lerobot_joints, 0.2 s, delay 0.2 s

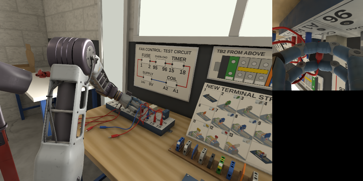R joints -39 17 111 -68 74 30, 829 129 885, 56 -70 -45, 76 65 -7, 0, tips 18 -5 131, 18 4 131, -18 8 130, -18 -7 129. Torso joints 128. Base. Camera 247 -312 1246, 72 62 -32, 66 -75 5
{"j1.pos": -38.7, "j2.pos": 17.3, "j3.pos": 110.9, "j4.pos": -68.1, "j5.pos": 73.7, "j6.pos": 30.5, "grip.pos": 0, "thumb_x.pos": 18.4, "thumb_y.pos": -4.9, "thumb_z.pos": 130.8, "index_x.pos": 18.4, "index_y.pos": 4.2, "index_z.pos": 131.0, "middle_x.pos": -18.4, "middle_y.pos": 7.9, "middle_z.pos": 130.0, "ring_x.pos": -18.4, "ring_y.pos": -6.9, "ring_z.pos": 129.0, "t1.pos": 128.1, "forward.pos": 0.0, "left.pos": 0.0, "turn_left.pos": 0.0}

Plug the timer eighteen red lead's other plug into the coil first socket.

{"j1.pos": -38.5, "j2.pos": 16.9, "j3.pos": 111.7, "j4.pos": -68.4, "j5.pos": 73.3, "j6.pos": 30.8, "grip.pos": 0, "thumb_x.pos": 18.4, "thumb_y.pos": 15.1, "thumb_z.pos": 113.8, "index_x.pos": 18.4, "index_y.pos": -25.8, "index_z.pos": 104.0, "middle_x.pos": -18.4, "middle_y.pos": -19.3, "middle_z.pos": 106.9, "ring_x.pos": -18.4, "ring_y.pos": 18.9, "ring_z.pos": 107.2, "t1.pos": 128.1, "forward.pos": 0.0, "left.pos": 0.0, "turn_left.pos": 0.0}
